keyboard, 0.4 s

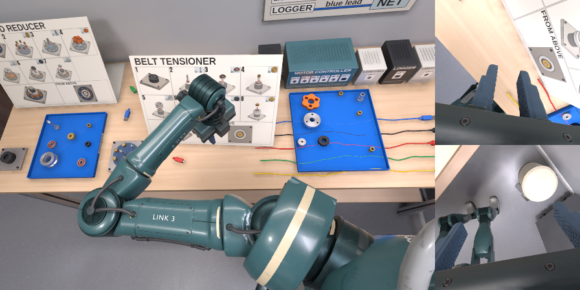R 730 534 21, 0 100 0, 85 0 -53, 110. L -65 640 299, -1 100 0, 73 0 68, 26. Base. Camera 790, -9 92 39, 100 10 0

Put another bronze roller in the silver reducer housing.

L> d111 f5 w14 e1
